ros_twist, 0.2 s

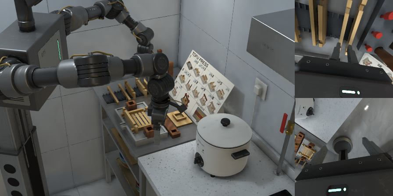R 616 -177 373, 0 0 -100, 0 -100 0, 110. L 402 605 100, -1 1 -100, 82 57 0, 22. Base. Camera 791 -1318 1316, -16 81 -56, 98 19 0

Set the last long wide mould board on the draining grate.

right_twist: {linear: {x: 0.000, y: 0.000, z: 0.000}, angular: {x: 0.00, y: 0.00, z: 0.00}}
right_gripper: {position: 0.110}
left_twist: {linear: {x: 0.002, y: 0.146, z: -0.053}, angular: {x: -0.04, y: -0.02, z: -0.03}}
left_gripper: {position: 0.022}
cmd_vel: {linear: {x: 0.000, y: 0.000}, angular: {z: 0.00}}
